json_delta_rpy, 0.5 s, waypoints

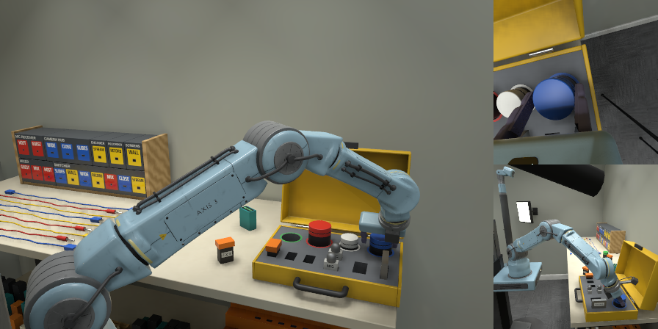R 642 -451 76, 50 0 -87, -1 -100 0, 62. Base. Camera -336 -465 544, 89 37 -27, 38 -93 -2

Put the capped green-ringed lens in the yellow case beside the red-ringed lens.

{"arm": {"position": {"x": 0.0, "y": 0.0, "z": 25.0}, "rotation": {"roll": -0.4, "pitch": -0.3, "yaw": 0.3}}, "base": {"forward": -0.1, "left": 0.0, "turn_left": 0.0}}
